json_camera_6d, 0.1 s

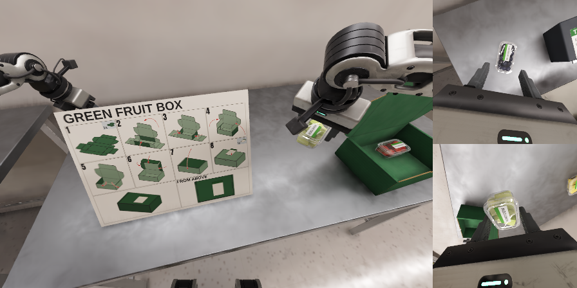R 238 -36 406, 29 37 88, -74 -50 45, 58. L -407 -107 577, 15 32 94, 93 28 -25, 64. Base. Head 0 48. Camera 479, 0 -67 -75
{"right": {"position": [0.238, -0.036, 0.406], "rotation": [-0.609, 0.782, -0.131, -0.740, -0.501, 0.449], "gripper": 0.058}, "left": {"position": [-0.407, -0.107, 0.577], "rotation": [0.342, -0.905, 0.252, 0.927, 0.281, -0.247], "gripper": 0.064}, "base": [0.000, 0.000, 0.000], "head": [-0.001, 0.840]}

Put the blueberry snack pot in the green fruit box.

{"right": {"position": [0.237, -0.036, 0.404], "rotation": [-0.609, 0.782, -0.130, -0.740, -0.502, 0.448], "gripper": 0.055}, "left": {"position": [-0.407, -0.107, 0.575], "rotation": [0.342, -0.906, 0.249, 0.927, 0.282, -0.246], "gripper": 0.064}, "base": [0.022, -0.001, -0.026], "head": [-0.001, 0.839]}
